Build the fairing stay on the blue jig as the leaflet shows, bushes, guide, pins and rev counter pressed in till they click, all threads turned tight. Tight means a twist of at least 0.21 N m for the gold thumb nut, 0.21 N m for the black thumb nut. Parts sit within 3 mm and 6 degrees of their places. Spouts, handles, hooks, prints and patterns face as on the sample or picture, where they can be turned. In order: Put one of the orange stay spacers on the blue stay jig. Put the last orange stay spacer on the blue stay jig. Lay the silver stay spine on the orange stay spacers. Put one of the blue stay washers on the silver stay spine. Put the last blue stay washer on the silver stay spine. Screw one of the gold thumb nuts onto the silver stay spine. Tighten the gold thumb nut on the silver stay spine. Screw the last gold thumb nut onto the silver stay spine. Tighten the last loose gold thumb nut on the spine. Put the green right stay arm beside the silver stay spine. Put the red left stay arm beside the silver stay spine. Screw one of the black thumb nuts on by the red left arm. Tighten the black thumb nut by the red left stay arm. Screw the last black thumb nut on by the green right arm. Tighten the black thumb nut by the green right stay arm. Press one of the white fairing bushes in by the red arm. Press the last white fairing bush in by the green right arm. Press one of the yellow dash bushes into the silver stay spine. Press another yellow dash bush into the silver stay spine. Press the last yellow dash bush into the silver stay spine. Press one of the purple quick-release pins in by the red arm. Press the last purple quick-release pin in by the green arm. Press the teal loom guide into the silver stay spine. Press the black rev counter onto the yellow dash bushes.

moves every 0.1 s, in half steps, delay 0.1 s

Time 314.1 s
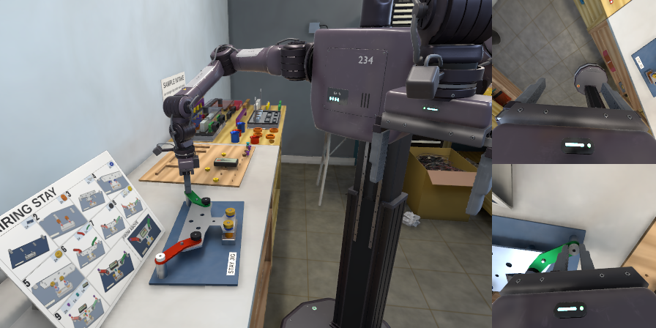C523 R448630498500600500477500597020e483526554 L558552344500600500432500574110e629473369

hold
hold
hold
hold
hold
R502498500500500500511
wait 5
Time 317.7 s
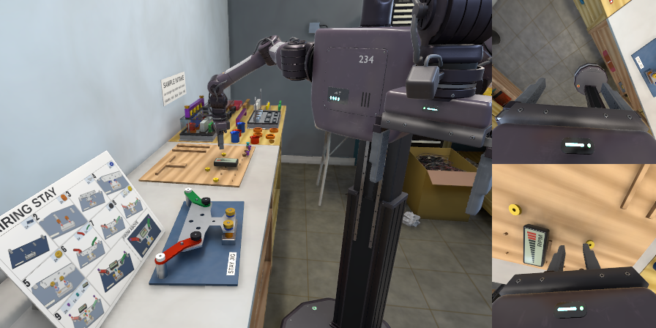C523 R469629608500600499477501597034e527520580 L558552344500600500432500574110e629473369

R510510545
R508506526
hold
hold
hold
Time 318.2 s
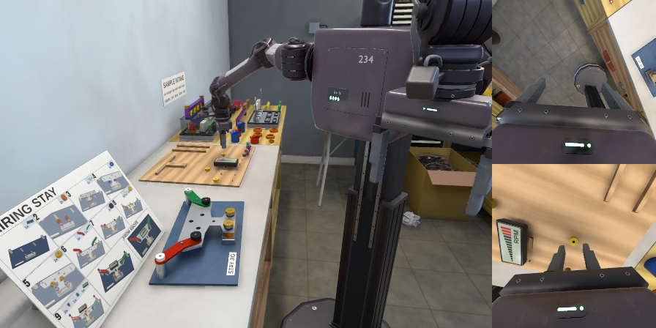C523 R470631617500600499477501597034e523522580 L558552344500600500432500574110e629473369

hold
hold
R504500501
R504500499
hold
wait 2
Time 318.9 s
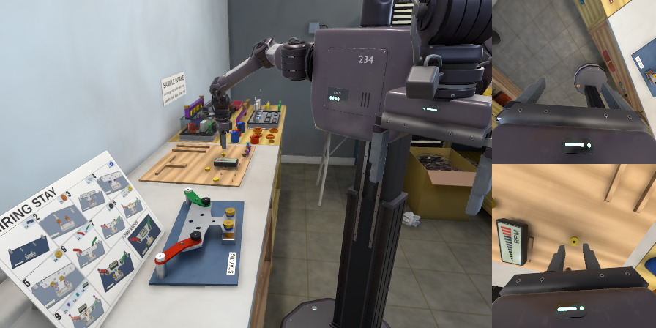C523 R470631616500600500477500597034e523522580 L558552344500600500432500574110e629473369

hold
hold
R502498500
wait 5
R502514500
R502530500
R502536500
R502536500
R502528498
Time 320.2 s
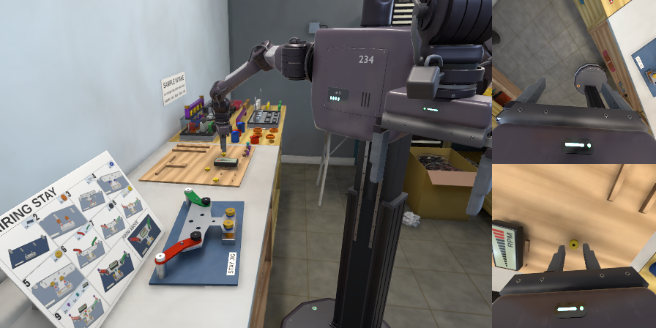C523 R470637617500600500477501597034e521525579 L558552344500600500432500574110e629473369

R504516499
R502506500
R502500500
hold
R504498501502500500466
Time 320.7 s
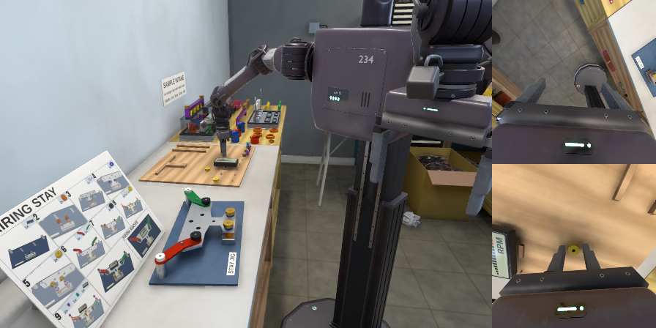C523 R470642616500600500477500597034e519528578 L558552344500600500432500574110e629473369

hold
R502498498
R502498498
hold
hold
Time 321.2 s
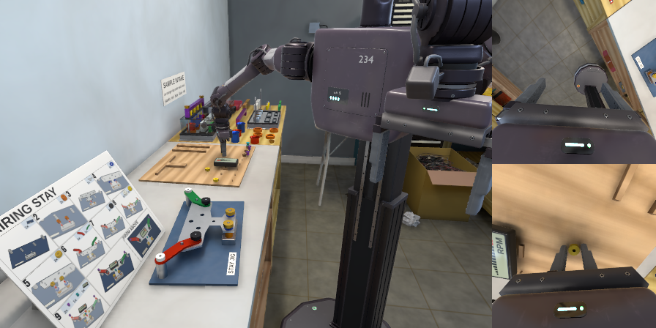C523 R470642616500600500477500597020e519528579 L558552344500600500432500574110e629473369

hold
hold
R502482500
R503464496
R504448476498498500500
R502440454498496500500
